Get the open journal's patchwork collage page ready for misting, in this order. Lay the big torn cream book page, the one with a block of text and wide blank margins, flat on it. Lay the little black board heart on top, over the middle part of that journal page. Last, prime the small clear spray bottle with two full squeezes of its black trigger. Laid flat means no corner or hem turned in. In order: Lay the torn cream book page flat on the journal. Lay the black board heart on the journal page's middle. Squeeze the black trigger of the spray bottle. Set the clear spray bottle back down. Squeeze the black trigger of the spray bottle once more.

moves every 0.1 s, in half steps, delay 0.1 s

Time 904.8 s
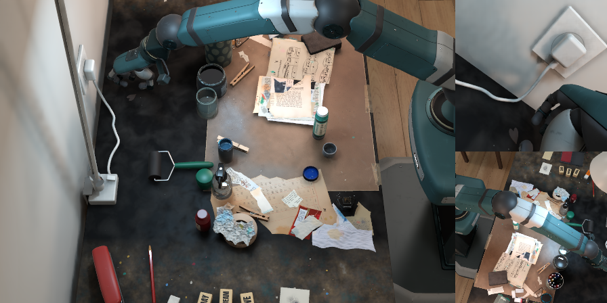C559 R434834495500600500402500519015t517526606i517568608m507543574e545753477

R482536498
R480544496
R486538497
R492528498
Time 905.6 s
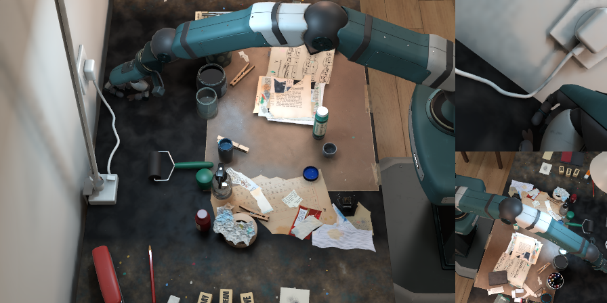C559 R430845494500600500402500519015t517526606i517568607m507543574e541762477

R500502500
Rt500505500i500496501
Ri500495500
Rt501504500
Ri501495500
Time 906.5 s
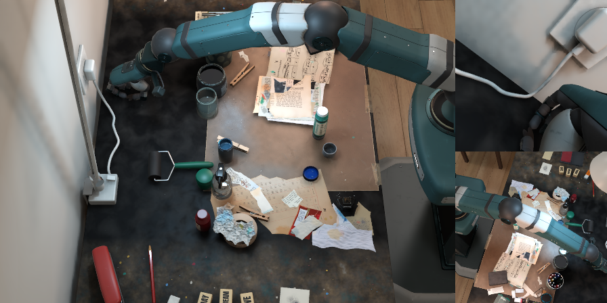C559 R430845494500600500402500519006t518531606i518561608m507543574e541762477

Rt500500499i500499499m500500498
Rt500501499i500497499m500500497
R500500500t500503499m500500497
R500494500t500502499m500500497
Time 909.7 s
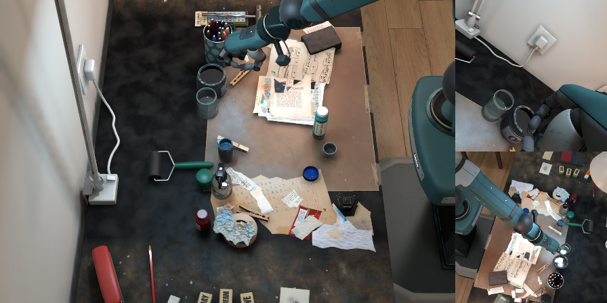C559 R502813491499600500404499527006t517531607i518560609m507543569e598710469

R588536500499506496500
R572554497499504494500
R559566494499502494500
R548572494499502494500
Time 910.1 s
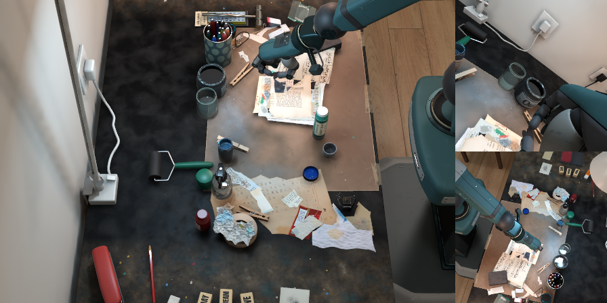C559 R520822491501600499405502531006t517531607i518560609m507543569e608708466

R540572492
R532564492499500496500
R522546494
R511532498t500502500
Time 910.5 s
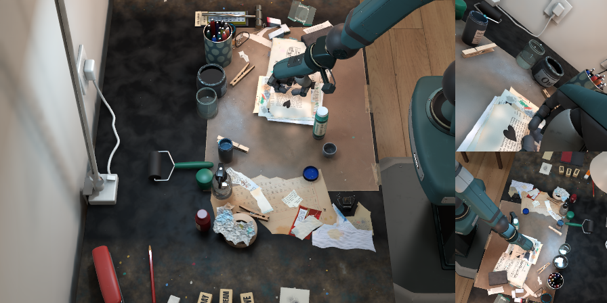C559 R527836489504600499405504531003t518532606i518558608m507543569e602709469

R504526499t500504501i500496501m499500505
R500518500t500504501
R500508500t500504500i501495500
Rt500503500i501496499
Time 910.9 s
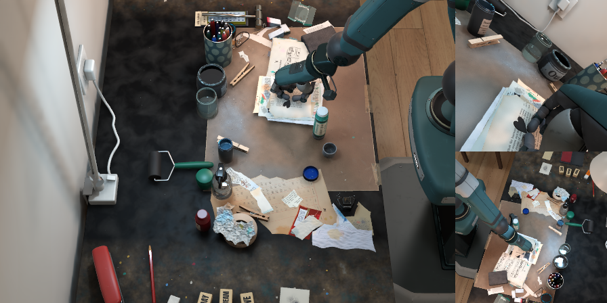C559 R529842489505600499405505531000t518536607i519555609m506543573e596711470

Rt500503500
Rt500503500
Rt500504500
Rt500500499
Rt500501499i500498499m500500499
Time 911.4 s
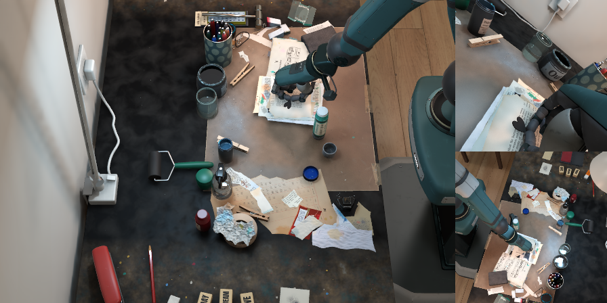C559 R529842489505600499405505531000t518540607i519552608m506543574e596711471

Rt500498499i499501499
R500498500t500495500i499507500m501500500
Rt500492501i498510500m500500501
R500498500
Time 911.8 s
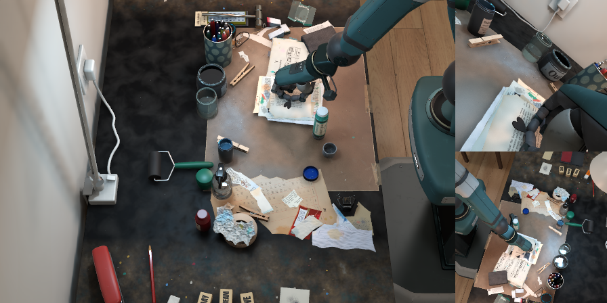C559 R529842489505600499405505531000t517538606i519554607m506543573e596711470

R500494500t500496500i499505500
R500488500i500502500
R498476498
R496460497
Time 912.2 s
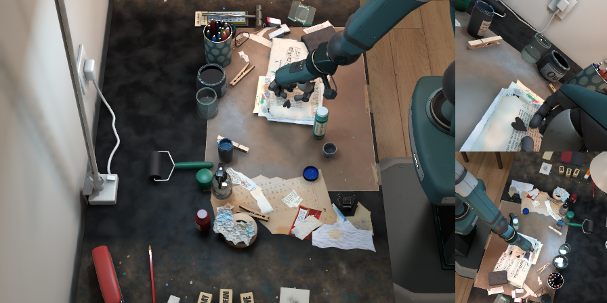C559 R529841489505600499405505531006t517531607i518562608m506543574e598710470

R492442490500496500500
R484432480500492498500
R472434468500488498500
R467442462500488500500
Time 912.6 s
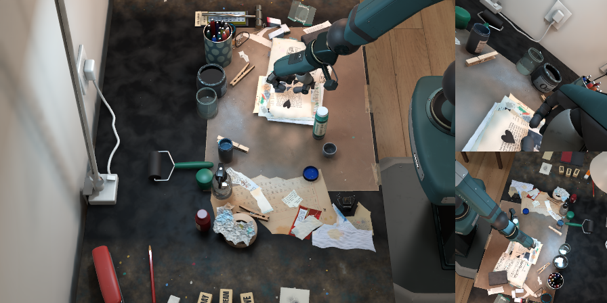C559 R527829486505600499404505528007t517531606i518563608m506543574e608708466

R477464473500492500500
hold
hold
hold
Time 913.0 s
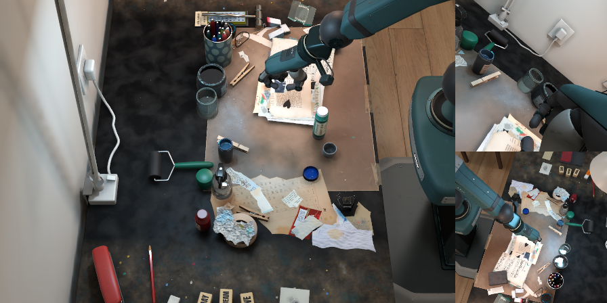C559 R523820481505600499403505522007t517531606i518563608m506543574e613707464

hold
hold
Rt501497504i499504506
R500500500500500500500t501486514i497517515
Rt501471517i497533516
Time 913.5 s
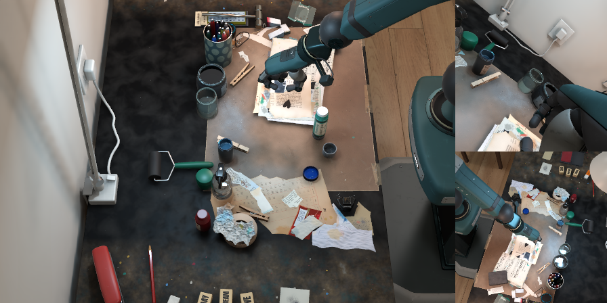C559 R522820481505600499403505522011t518529609i517566612m506543574e613707464

Rt499466512i499536508
Rt499473503
Rt497486499
Rt497493498
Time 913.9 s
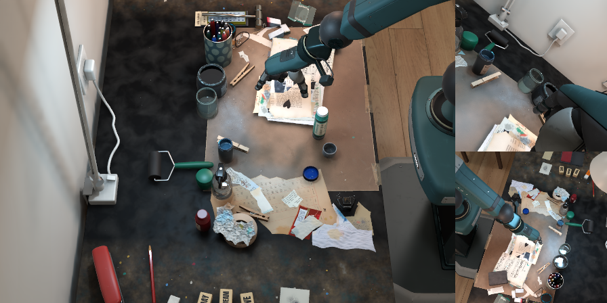C559 R522820481505600499403505522066t517493624i515604624m506543574e613707464

Rt498497499
hold
Rt500499500
hold
hold
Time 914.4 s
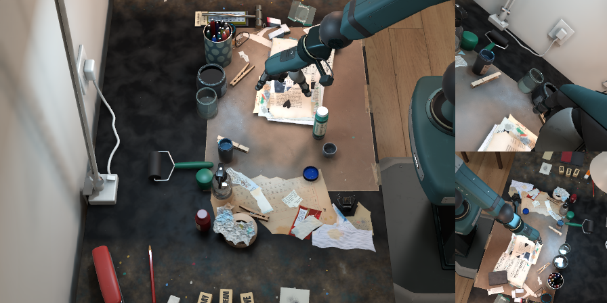C559 R522820481505600499403505522071t515488623i515604624m506543574e613707464

R502502500507488497500t500502501i500497501
R504504499514476493500t500512501i500487501
R506504499516470491500t500512501
R506506499516470491500t500513500i500490499
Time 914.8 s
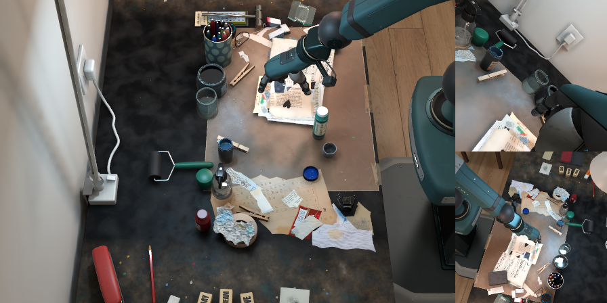C559 R523821481508599506401507511059t515495624i515594626m506543574e612708464

R506506499518468492500t500512500i500490499
R506506499518468492500t500513500i500488500
R508506500516468491500t500503500i500498500
R508506500516468491500t500504500i500497500m500500498
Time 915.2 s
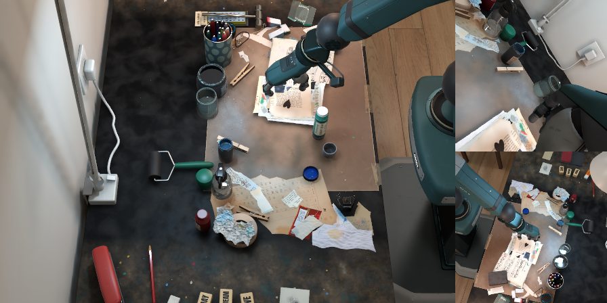C559 R525822482511597522402514488037t515510624i516581625m506543574e611708464

R508506500516468493500t500504500i500496500m500501500
R508506502516468493500t500504500
R508506502514468491500t500504500m500500501
R508508500514468491500t500501500i500498500
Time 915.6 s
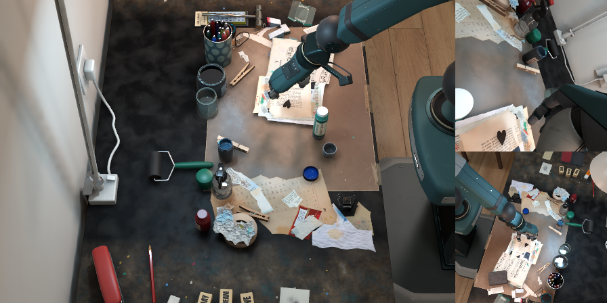C559 R527823483509593536408522467032t515514624i516578625m506544574e611708464

R508512500514468493500t500502500i500497500m500500498
R508518500514468493500i500498500m501500500
R508524502514468493500i500501500m500500501
R508528502514468493500t500501500
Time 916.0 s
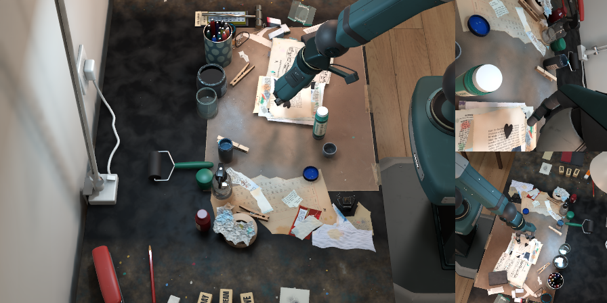C559 R528826483505588547419531451029t515515624i516575625m506544573e609708465

R508526502511472494500
R508522502509476496500
R506514499507486497500
hold
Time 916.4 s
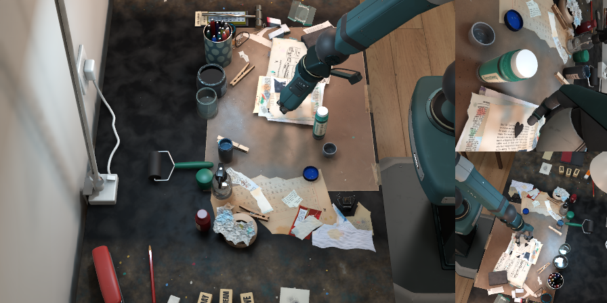C559 R530832484498583556434541437029t515516624i516577625m506544575e605708465

R500500500500500500500
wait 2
R500506502
R499512504
R501514504500502500500
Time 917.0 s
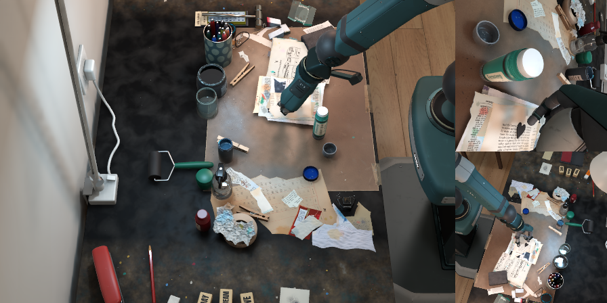C559 R530833484497583556434541437029t515516624i516577625m506544575e604709465

R503510505
R502506509500502500500
R502502511500504500500
R504500511500504500500
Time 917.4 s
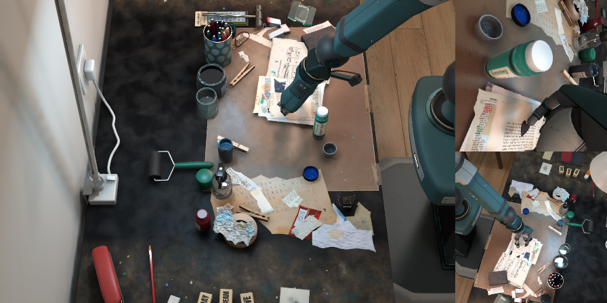C559 R530835486499583556433541438029t515516624i516577625m506544575e602709466

R506500511500504500500
hold
hold
R500500502
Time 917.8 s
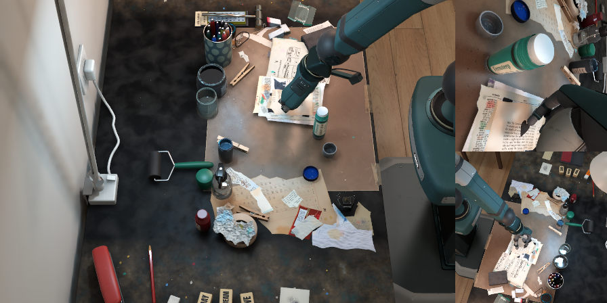C559 R531835487500583556432541440029t515516624i516577625m506544575e602709466

hold
hold
hold
Ri499500500
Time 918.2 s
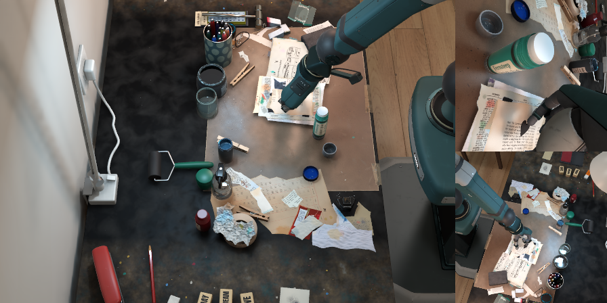C559 R531835487500583556432541440029t515516624i516577625m506544575e602709466

R500492498
R497476495500498500500
R492458490500496500500
R484444480500494500500
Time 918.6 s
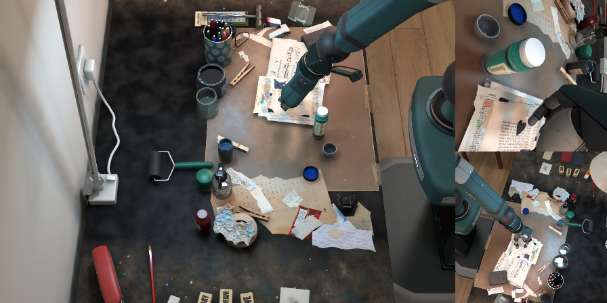C559 R530831487499583556432541439029t515516624i515577625m506544575e604709466

R476446458496498501500t500505500i500495500
R472462431487506503500
R470482412483512505500t500505500i500495500
R472494402478516506500t500502500m500500499
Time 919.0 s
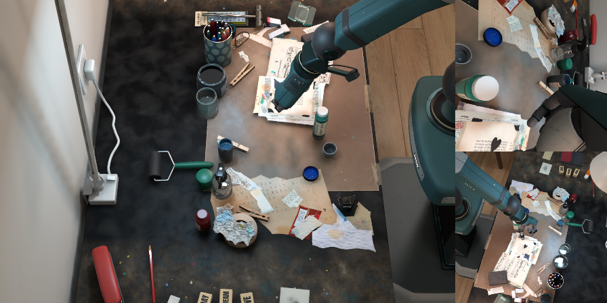C559 R525821476498586551431536438023t515520624i515573625m506544574e611708464

R470500398476518505500t500503500i500497500m500500497
R471504396477520503500t500501500m501500500
R472508398477520501500i500499500m500500501
R476514403477518501500i500501500
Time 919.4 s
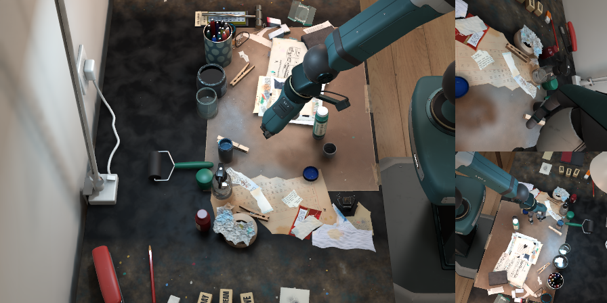C559 R519822454502593537421524443020t515522624i515570625m507543573e606708462

R479522414479518502500i500501500
R482530429484514501500
R486536442485512501500
R489542447487512501500
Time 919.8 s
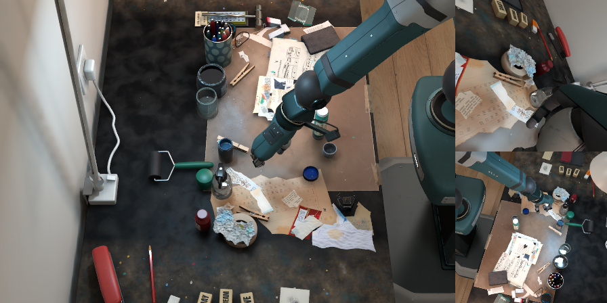C559 R514827438505597524415517450020t515522624i515571625m506544574e598710458

R490540453488510499500
R490534461490508500500
R495524474494506501500
hold
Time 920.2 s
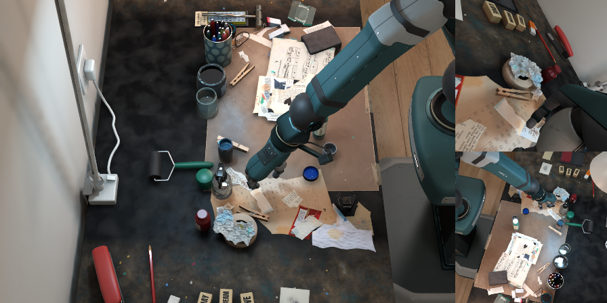C559 R512835429507598516412514455020t515522624i515571625m506544574e589713454

R501502496
hold
hold
R506510489500496500500
R510518480500494500500
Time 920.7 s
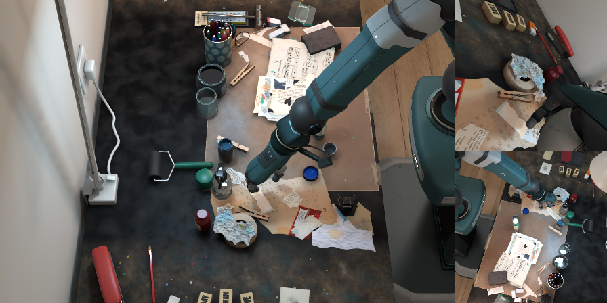C559 R512836428507599515411513456020t515522624i515571625m506544574e588714453

R510520482500496500500
R506514491500496500500
R501508496507484504500
R496504501512472509500
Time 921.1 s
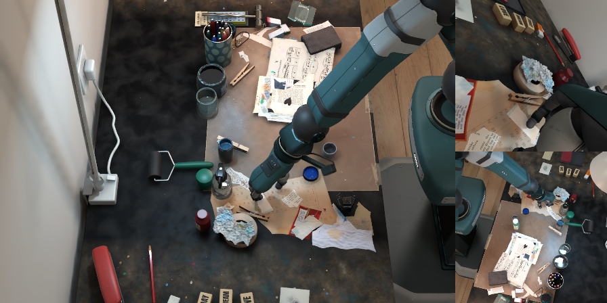C559 R513839425507599516413513453020t515522624i515571625m506544574e586715452

R493502503516468510500
R493502505516468510500
R491502504516468510500
R493502505516468510500
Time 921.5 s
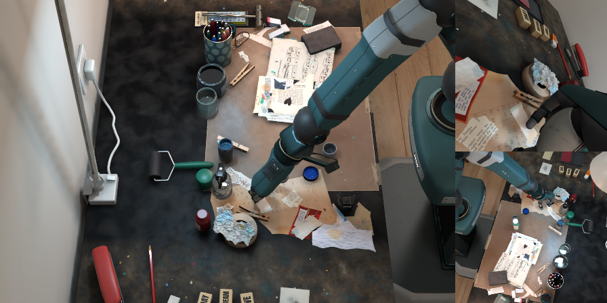C559 R512839426495596527425514436019t515522624i515570625m506544574e586715451

R493502505518468510500i500502501
R493502505518468510500i500503501
R491502504518470510500
R491504504518470510500i499503500
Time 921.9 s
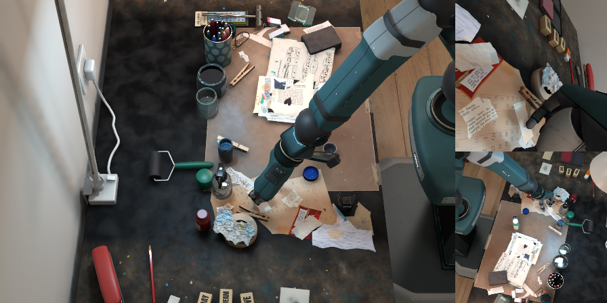C559 R510839426480591536441518421020t515522624i516570626m506544574e585715451

R492504507518468510500
R492502507518468510500i499503500
R493502505518470510500
R493502505518472510500
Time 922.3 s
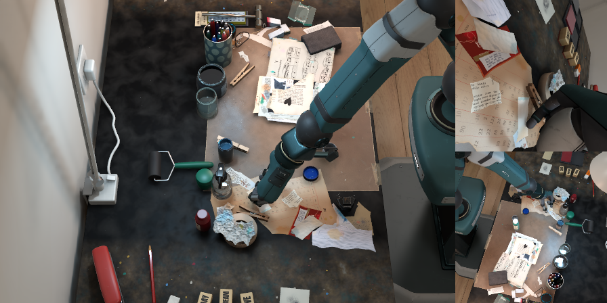C559 R507839427463583541459525412020t515522624i515571625m506544574e585715450

R495502503511482506500
hold
hold
R502498509495506505500
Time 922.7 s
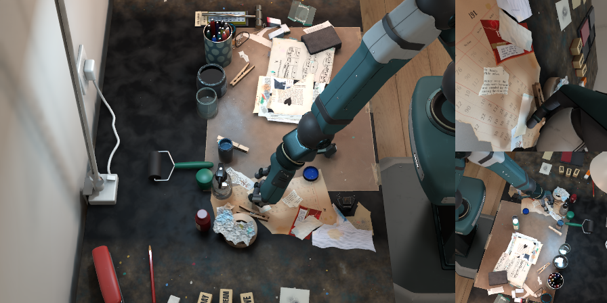C559 R506839428454578542470531410020t515522624i515571625m506544574e585716450

R505496515489510512500
R506500520486512516500
R506506520487512514500i501499500
R503510513492508509500
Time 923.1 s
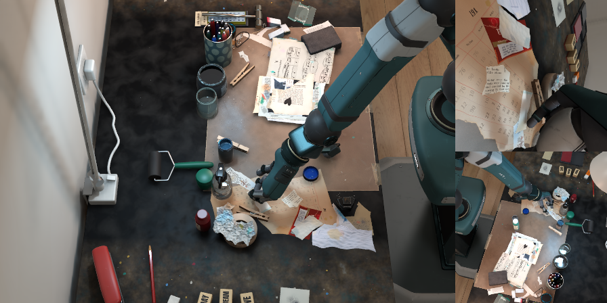C559 R507838430450577540462523410021t515522624i515573626m506544574e586715451

R499508504i500498500
R495506497
R491504496
R489504496
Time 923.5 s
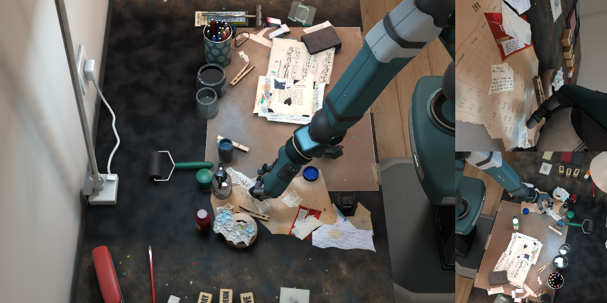C559 R507839431449576539458518411020t515522624i515570625m506544574e585715451

R489504494
Ri500503500
Ri500504501
Ri500505501
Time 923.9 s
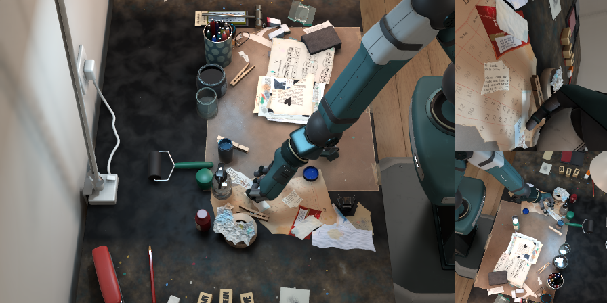C559 R505840430449576539458517411019t515522624i515568625m506544574e583716451

Ri500506501
R498502500
R495502497502498498500i500506501
R489502494i500506501
R485502493503498496500
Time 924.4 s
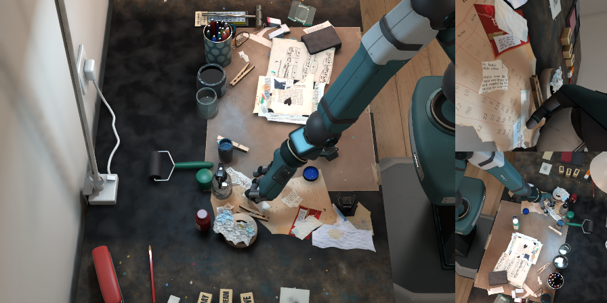C559 R504839429448576539459518411020t515522624i515570625m506544574e583716451

R483502492
R486502491503498496500
R484502490
R484502490503498496500
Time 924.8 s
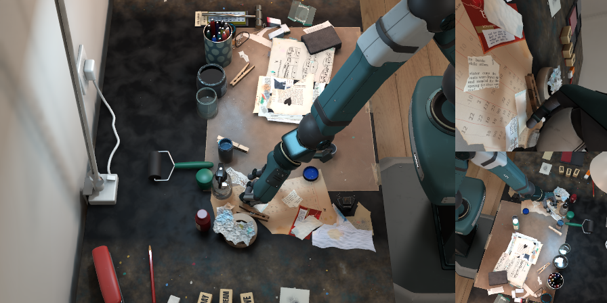C559 R502839428449577539460520410020t515522624i515572625m506544574e582717450

R485502493
R491496496
R498488500
R504474501i499500500
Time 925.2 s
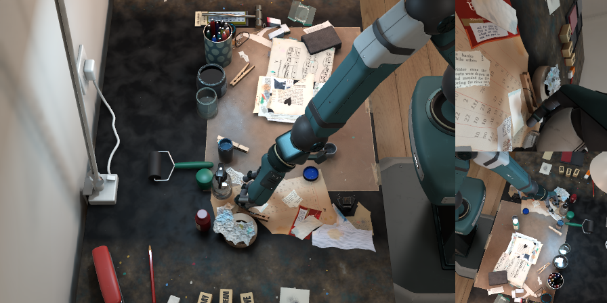C559 R499839426450577540461521410021t515522624i515574626m506544574e581718449

R509464504i500497499
R507474504
Ri500497500
R500500500i500499500
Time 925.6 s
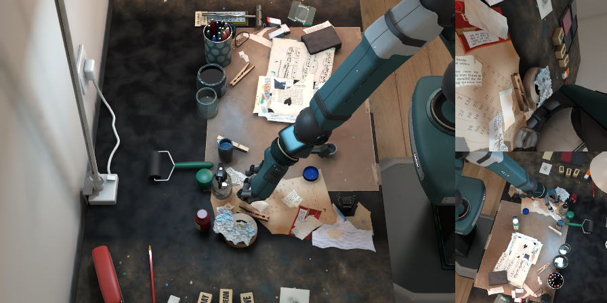C559 R500833427450577540462521410021t515522624i515572625m506544574e586715451

hold
R502502502
R505514513500502500500
R512526523500504500500
R512528519
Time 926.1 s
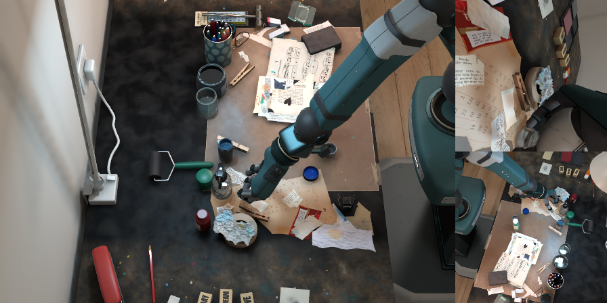C559 R501834428450577540461521410020t515522624i515572625m506544574e586715451

R508524512500502500500
R503514507
R498506500
R493504492
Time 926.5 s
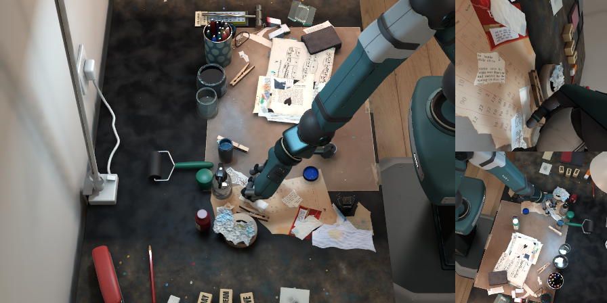C559 R503839431451577541459521411020t515522624i515572625m506544574e583716451

R488502487500498500500
R487502485
R487500485500498500500
R490496490
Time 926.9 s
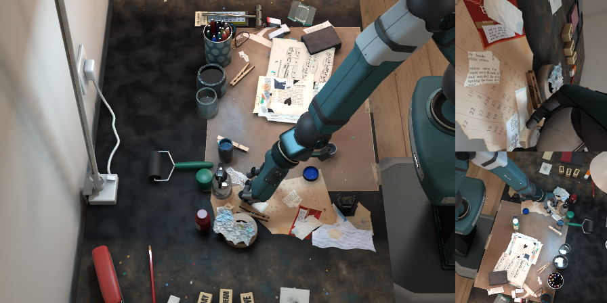C559 R501839429450577540460521411019t515522624i515569625m506544574e581717450

R497490495i500502501
R500474500
R502464500
R502474500i500499500
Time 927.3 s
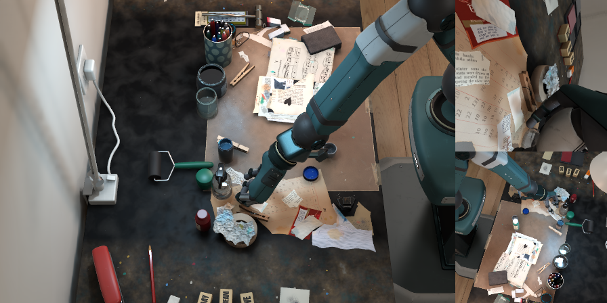C559 R499838427450577540461521410021t515522624i515572626m506544574e583716450

hold
hold
hold
R502486502492504511500
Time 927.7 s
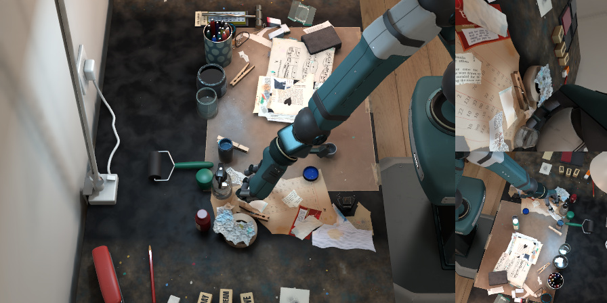C559 R500833427450577540461521410020t515522624i515572626m506544574e586715451

R502474502484510519500
R502470502479512524500
R498472502478512526500
R494476499478510526500
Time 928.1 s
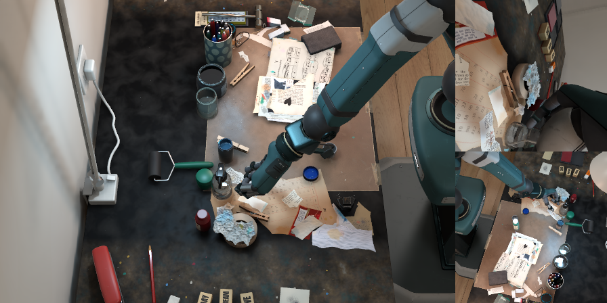C559 R500829427443575535454507412020t515522624i515572626m506544574e589714452

R490482498477510524500t500495500i500505500
R486488499479508522500t500492500i500508500
R486492499484506519500
R494496499490504510500
